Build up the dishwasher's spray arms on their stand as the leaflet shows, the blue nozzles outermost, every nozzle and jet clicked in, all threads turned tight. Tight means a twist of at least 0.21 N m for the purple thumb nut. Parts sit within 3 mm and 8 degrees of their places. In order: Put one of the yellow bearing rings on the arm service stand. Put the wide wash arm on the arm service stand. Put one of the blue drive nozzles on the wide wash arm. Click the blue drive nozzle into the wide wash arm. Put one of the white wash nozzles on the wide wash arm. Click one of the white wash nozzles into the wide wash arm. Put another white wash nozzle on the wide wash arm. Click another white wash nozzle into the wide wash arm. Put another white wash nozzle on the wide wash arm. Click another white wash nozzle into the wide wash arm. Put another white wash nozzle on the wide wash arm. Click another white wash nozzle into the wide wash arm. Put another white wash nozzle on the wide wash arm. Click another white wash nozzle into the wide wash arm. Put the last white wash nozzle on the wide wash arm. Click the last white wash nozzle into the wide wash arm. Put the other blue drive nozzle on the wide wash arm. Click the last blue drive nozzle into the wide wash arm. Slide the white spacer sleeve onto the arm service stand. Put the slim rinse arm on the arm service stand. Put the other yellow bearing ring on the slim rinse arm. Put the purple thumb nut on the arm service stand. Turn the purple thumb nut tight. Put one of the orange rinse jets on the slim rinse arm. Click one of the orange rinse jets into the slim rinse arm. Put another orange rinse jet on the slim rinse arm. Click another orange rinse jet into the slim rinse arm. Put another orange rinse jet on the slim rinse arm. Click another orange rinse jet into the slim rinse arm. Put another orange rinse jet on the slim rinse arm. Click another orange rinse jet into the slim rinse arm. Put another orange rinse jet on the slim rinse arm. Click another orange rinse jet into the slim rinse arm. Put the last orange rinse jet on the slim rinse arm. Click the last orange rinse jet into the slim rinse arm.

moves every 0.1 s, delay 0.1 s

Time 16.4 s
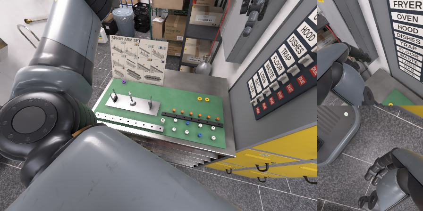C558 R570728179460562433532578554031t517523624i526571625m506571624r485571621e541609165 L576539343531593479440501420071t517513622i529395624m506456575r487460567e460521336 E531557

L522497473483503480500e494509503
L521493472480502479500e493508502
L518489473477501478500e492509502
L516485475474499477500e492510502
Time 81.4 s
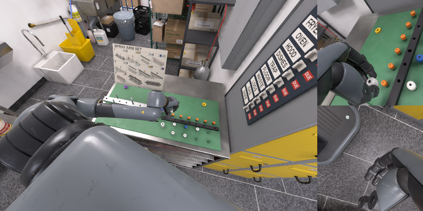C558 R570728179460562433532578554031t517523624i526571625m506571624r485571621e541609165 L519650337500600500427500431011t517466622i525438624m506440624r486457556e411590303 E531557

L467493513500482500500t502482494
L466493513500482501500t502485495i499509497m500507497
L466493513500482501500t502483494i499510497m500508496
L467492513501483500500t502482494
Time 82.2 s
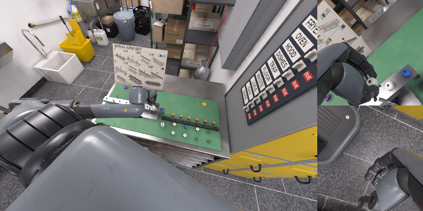C558 R570728179460562433532578554031t517523624i526571625m506571624r485571621e541609166 L490644349500600500473500404011t517466623i525438624m506440624r486457556e398580293 E531557

L483521507500492501500t502485495
L491523504500496501500t501487495i499508497m500506497
L497519501t501490497i499507498m500505498
L500511500
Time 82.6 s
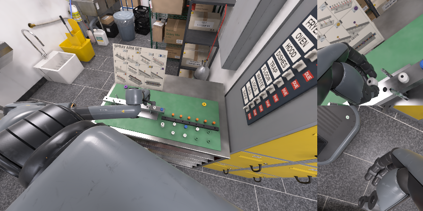C558 R570728179460562433532578554031t517523624i526571625m506571624r485571621e541609165 L483652351500600499484499401011t517467623i525438624m506440624r486457556e399583290 E531557

Lt501487496
Li499508498
hold
L500501499501499500500m500506497
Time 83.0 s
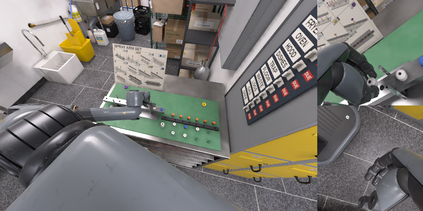C558 R570728179460562433532578554031t517523624i526571625m506571624r485571621e541609165 L483654351500600500483500401011t517467623i525438625m506440624r486457556e399584290 E531557

L502506497502499499500
L503510495502500499500
L501510497
L499509501t502488496i500507497m500505498
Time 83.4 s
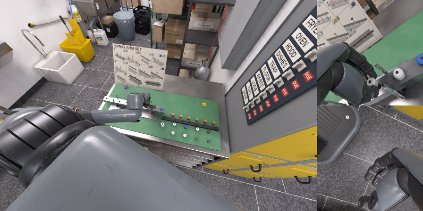C558 R570728179460562433532578554031t517523624i526571625m506571624r485571621e541609165 L484657350501600502484502401011t517467623i525438625m506440624r486457556e399586288 E531557

L499510502
L500509501500500499500
L500507500t502486496i499508498m500506498
L500505500500500500500t502480493i499510497m500508497
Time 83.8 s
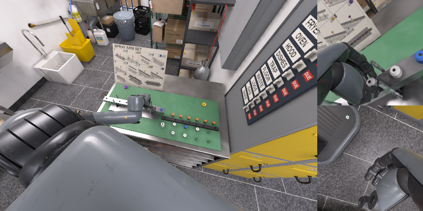C558 R570728179460562433532578554031t517523624i526571625m506571624r485571621e541609166 L484660351501600502484503401011t517467623i525439624m506441623r486457556e400588288 E531557

L500504500t503476491i499513496m500510496
Lt503475490i499513495m500511495
Lt502482494i499510497m500508497
L500502500t501494498i500503499m500503499
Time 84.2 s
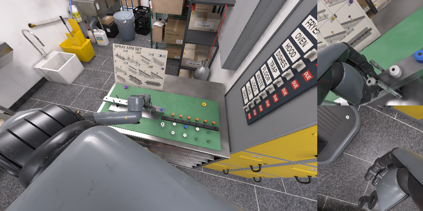C558 R570728179460562433532578554031t517523624i526571625m506571624r485571621e541609166 L484660351501600503484503401010t517467622i525439624m506441623r486457556e400588288 E531557

L500499500t500501500i500499500m500499500
L500495501t500501500i500499500m500499500
L500491501t500502500i500498500m500498500
L500492500i500498500m500498500
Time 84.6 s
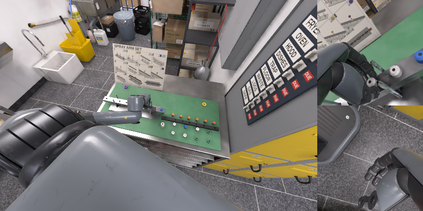C558 R570728179460562433532578554031t517523624i526571625m506571624r485571621e541609165 L484659350501600502484502401015t517469623i525437624m506439624r486457556e400587287 E531557

L500496500
L500499500t500501500m500497500r500501504
Lt500502500i500499500m500497500r500501505
Lt500500501i500502500m500501501r500502510
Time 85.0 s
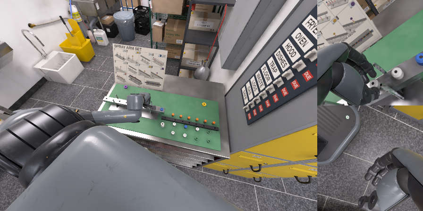C558 R570728179460562433532578554031t517523624i526571625m506571624r485571621e541609166 L484657351501600502484502401018t517470623i525435624m506436624r487458558e399587288 E531557

Lt500498501i500504500m500503501
Lt500497501m500504501
Lt500496500i500505500m500505500
Lt500495500i500504500m500505500
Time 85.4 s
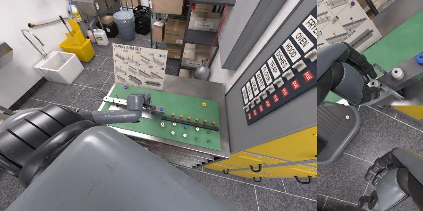C558 R570728179460562433532578554031t517523624i526571625m506571624r485571621e541609165 L484657351501600502484502401013t517469624i525439624m506439625r487460567e399587288 E531557

Lt500495500i500504500
Lt501494498i500502499m500502498r500500499
Lm500502498r500500498
Lt501492498i500504499m500505498r500500497
L500501500
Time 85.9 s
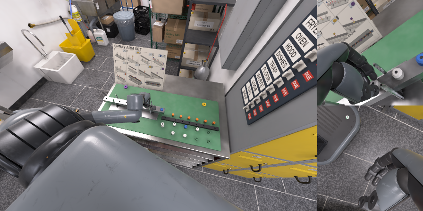C558 R570728179460562433532578554031t517523624i526571625m506571624r485571621e541609165 L484657351501600502484502401007t517465623i525441624m506442624r487460565e399587288 E531557

L500502500t500494499r500500498
L500506500e501500502
L500511500m500505498
L499516500
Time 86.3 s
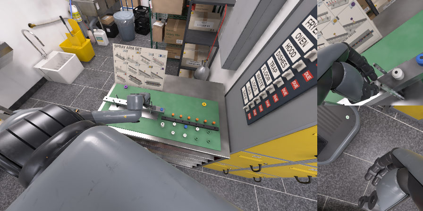C558 R570728179460562433532578554031t517523624i526571625m506571624r485571621e541609166 L484657351501600503484503401006t517464624i524442625m506442625r487460563e400587289 E531557

L499518499
L500515499t501493498r500499499
hold
hold
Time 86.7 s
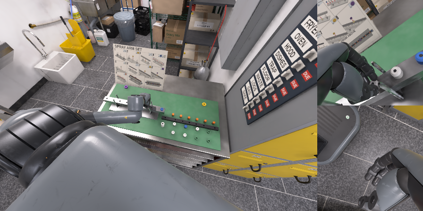C557 R570729180460562433532578554031t517523624i526571625m506571624r485571621e541609167 L484659352501600504484504401006t516465623i524443624m506442625r487459563e401588289 E531557

L500505500t501496499i500501499m500502499
L500494500t500499500i500499500m500500501r500501501
R500499501 L501486500t500501500m500499500
L501480499500501500500t500503500i500498500
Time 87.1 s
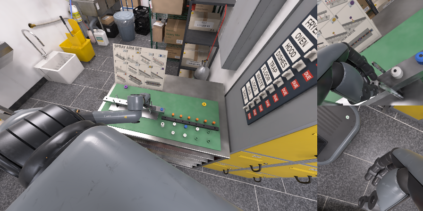C558 R570728179460562433532578554031t517523624i526571625m506571624r485571621e541609165 L484657351501600502484502401005t516464623i524442624m506442625r487459563e399586288 E531557

L504475494500503500500t500507500i501494500m500493499r500500501
L509475489500506500500t500512500i501488500m500488499r500500502e495485507
L516485485500511500500t501514501i501486501m500486500r500500503
L522498480500515501500t501510500
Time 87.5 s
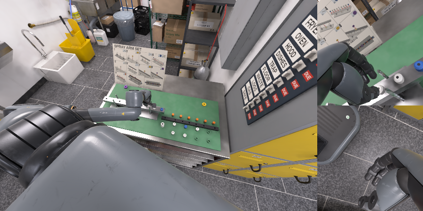C558 R570728179460562433532578554031t517523624i526571625m506571624r485571621e541609166 L487647348501600503477503403023t516473623i525434624m506433624r487460564e397581291 E531557

L526505477500517501500
L527507475499518500500t500502500i500498500m500498500r500500501
L527508475499518500500
L527508477500518500500
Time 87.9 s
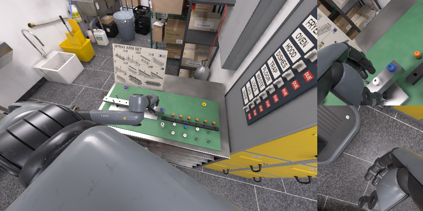C558 R570728179460562433532578554031t517523624i526571625m506571624r485571621e541609165 L498649337501600502453502412038t517481623i526426625m506426625r487460566e400584292 E531557

L528508479500518500500e510507511
L528508481499518500500
L529508484499518500500
L530508486499518500500
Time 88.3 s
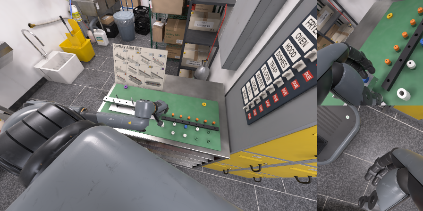C558 R570728179460562433532578554031t517523624i526571625m506571624r485571621e541609165 L510653328501600502431502428039t517481624i526426625m506425625r487460567e406588297 E531557

L530508488499518500500
L530507490499518499500
L530507492500518500500
L531507494500518500500
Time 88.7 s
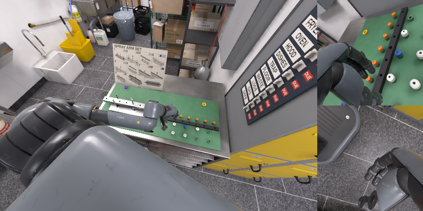C558 R570728179460562433532578554031t517523624i526571625m506571624r485571621e541609165 L523656323501600501414501449039t517481624i526426625m506425625r487460567e415592304 E531557

L531507494499518500500
L531508494499518500500
L531508495500518500500
L532507495500518500500e531496523
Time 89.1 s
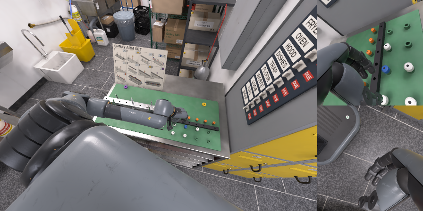C558 R570728179460562433532578554031t517523624i526571625m506571624r485571621e541609165 L537660320500600501403500474039t517481624i526426625m506425625r487460567e427593313 E531557

L532507494499518500500
L531507494499518500500
L531507495500518500500
L531507495500518500500
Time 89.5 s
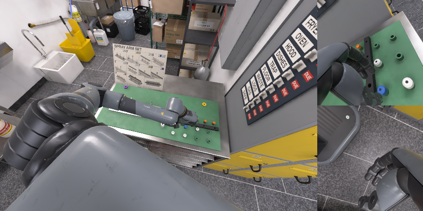C558 R570728179460562433532578554031t517523624i526571625m506571624r485571621e541609165 L551663317500600500400500502039t517481624i526426625m506425625r487460567e442590322 E531557

L530506494499517500500
L527505495499515500500
L520504497500512500500
R500500500 L513503498500508499500
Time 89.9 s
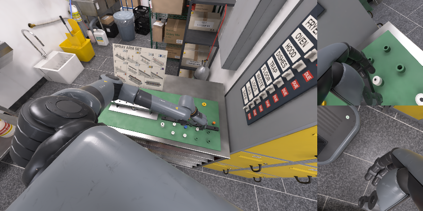C558 R570728179460562433532578554031t517523624i526571625m506571624r485571621e541609165 L563666315500600500404500526039t517481624i526426625m506425625r487460567e457586327 E531557

L506501499
hold
hold
hold
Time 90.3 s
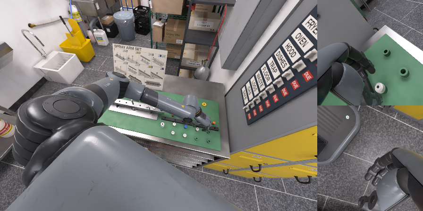C558 R570728179460562433532578554031t517523624i526571625m506571624r485571621e541609165 L566666315500600500405500531039t517481624i526426625m506425625r487460567e459586328 E531557

L500507499t500496500i500504500m500503500
L500515499t500491500i499509500m500508500
L500518499t500487500i499513500m500512500
L500516500t500489500i499507500m500512500
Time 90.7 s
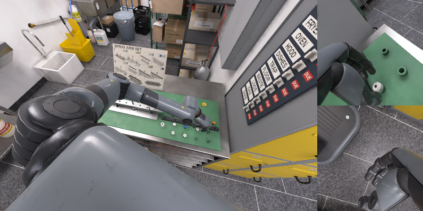C558 R570728179460562433532578554031t517523624i526571625m506571624r485571621e541609165 L566670315500600500405500531028t517475624i525432625m506430625r487460567e460588326 E531557

L500510500t500496500i499506500m500505500
hold
Lt501492497i500506498m500503498r500500499
Lt502484495i499508497m500507497r500500497
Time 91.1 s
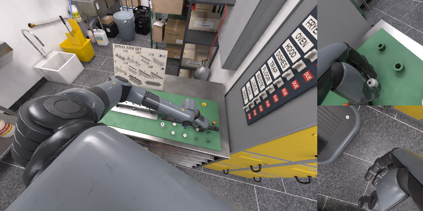C558 R570728179460562433532578554031t517523624i526571625m506571624r485571621e541609165 L566674315500600500405500531015t517470624i525439625m506438625r487460567e461589326 E531557

Lt501488496i500506498m500505498
L500500500r500500497
Lr500500497
Lr500500497
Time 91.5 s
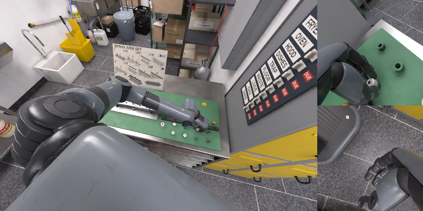C558 R570728179460562433532578554031t517523624i526571625m506571624r485571621e541609165 L566674315500600500405500531012t517467623i525439625m506439624r487460563e461589325 E531557

Li499507498r500500497
L500499500
L500493500r500499497
L498487500
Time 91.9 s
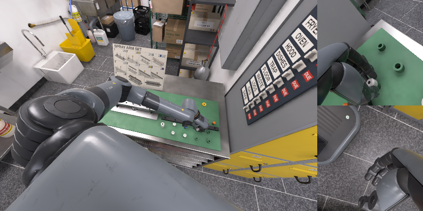C558 R570728179460562433532578554031t517523624i526571625m506571624r485571621e541609165 L566673314500600500405500531012t517468623i525440625m506439624r487460560e461589326 E531557

L492487503500496501500
L485490506500492501500i500506498r500499498
L475491510500488500500
L467489512500484499500
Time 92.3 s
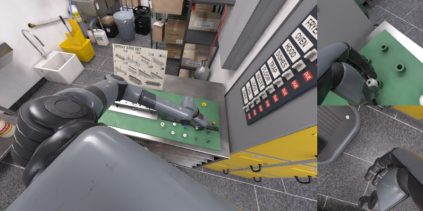C558 R570728179460562433532578554031t517523624i526571625m506571624r485571621e541609165 L561668316500600500403500523012t517468623i525440625m506439624r487458557e452589326 E531557

L463488514500482500500t502489497m500505498r500499500
L462488515500482500500t502487496i499507497m500506497
L463488515500482500500t502485495i499508497m500507497
L463488514500481500500t502484495i499509497e462495486
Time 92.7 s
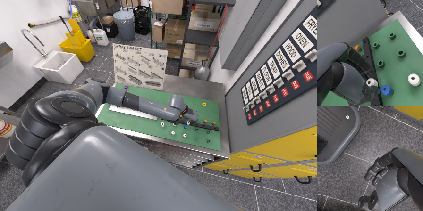C558 R570728179460562433532578554031t517523624i526571625m506571624r485571621e541609165 L545663323500600500400500497012t517468623i525440624m506439624r486457557e433589320 E531557

L463488514500481500500t502482494m500507497
L463488515500481501500i499510497m500508497
L463488515500481501500t503481493i499511496m500509496
L463488515500481500500t503482494
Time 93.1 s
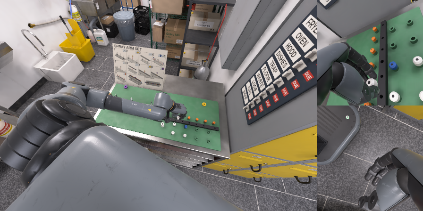C558 R570728179460562433532578554031t517523624i526571625m506571624r485571621e541609165 L529657330500600500405500468011t516467623i525440625m506439624r486457557e418585313 E531557

L463488515500482500500
L463488514500482501500
L463488514501481501500t502483495i499509497m500507497
L463488515501481500500t502484495
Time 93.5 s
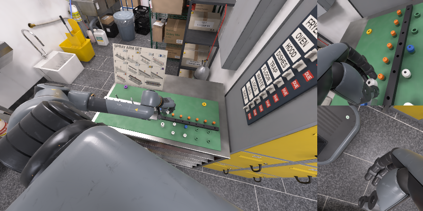C558 R570728179460562433532578554031t517523624i526571625m506571624r485571621e541609165 L513652336500600500418500443011t517467623i525440624m506439624r486457557e406578306 E531557

L463487515500482500500
L463488515500482501500t502485495i499508497
L464488515500481501500t502486496m500506498e483474490
L464488515500481500500
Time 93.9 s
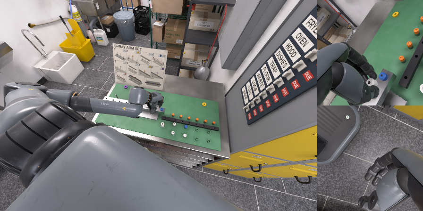C558 R570728179460562433532578554031t517523624i526571625m506571624r485571621e541609165 L497647343500600500437500422011t516467623i525440624m506439624r486457557e397568300 E531557

L463487516501481500500
L463489515500482501500i499508498
L465493514500483501500t502487496i499507498
L468501513500484500500
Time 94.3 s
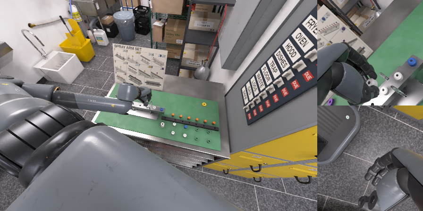C558 R570728179460562433532578554031t517523624i526571625m506571624r485571621e541609165 L481641350500600500461500408011t516467623i525440625m506439624r486457557e393557297 E531557

L475516511501487500500t502488497m500505498
L484530507501492501500t502491497i500506498m500504498e500526492
L492530503500496501500t502493498i500505498e503526496
L498523501m500503499
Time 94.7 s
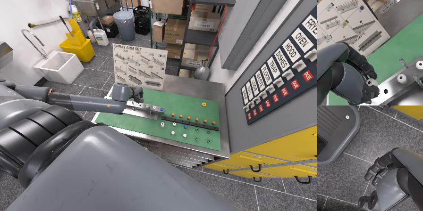C558 R570728179460562433532578554031t517523624i526571625m506571624r485571621e541609165 L471650354500600500477500403012t517468623i525440625m506439624r486457557e392563294 E531557

L500512499
Lt501490497i500506498m500504498
L500500499t501489497
hold
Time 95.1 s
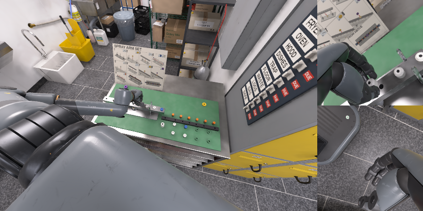C558 R570728179460562433532578554031t517523624i526571625m506571624r485571621e541609165 L471654353500600500477500403012t517468623i525440624m506439624r486457557e392566293 E531557

L500501500t501488496i499507498
L503505499501500500500m500505498
L505509498502500501500
L503510500t502488497
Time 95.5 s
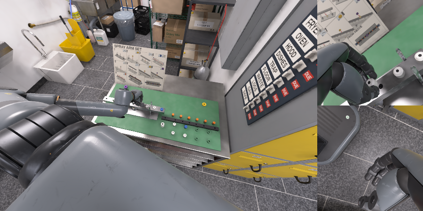C558 R570728179460562433532578554031t517523624i526571625m506571624r485571621e541609165 L472656353499600501477501403012t517467623i525440625m506439624r486457557e393570292 E531557

L500509502
L499509502
L500509501
L500507500
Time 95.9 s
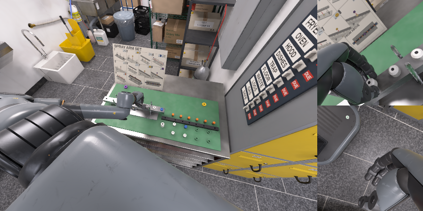C558 R570728179460562433532578554031t517523624i526571625m506571624r485571621e541609166 L472659354499600502477501403012t517468623i525440625m506439624r486457557e394573292 E531557

Lt502486496i499508498
L499504500t502485495i499508497m500506498
Lt502484495
Lt502488497i500506498m500505499
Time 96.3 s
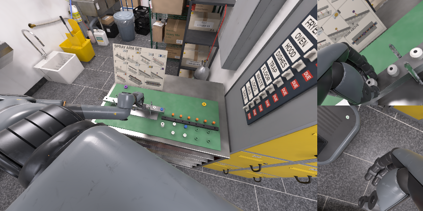C558 R570728179460562433532578554031t517523624i526571625m506571624r485571621e541609166 L472660354499600502477502403011t517467623i525440624m506439623r486457557e394573292 E531557

L499502500t501496499i500502500m500502500
L499499500t500501500i500499500m500499500
L498495501t500501500i500499500
L498491501t500502500i500498500m500498500
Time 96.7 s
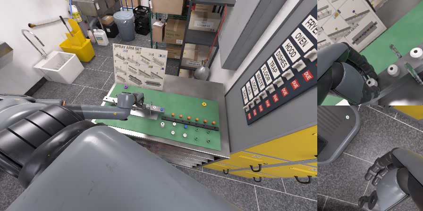C558 R570728179460562433532578554031t517523624i526571625m506571624r485571621e541609165 L472659354499600502477501403014t517469623i525439625m506438624r486457557e394572292 E531557

L499492500t500502500i500498500m500498500
Lt500503500i500497500m500497500
Lt500502500i500496500r500501503
Lr500501505
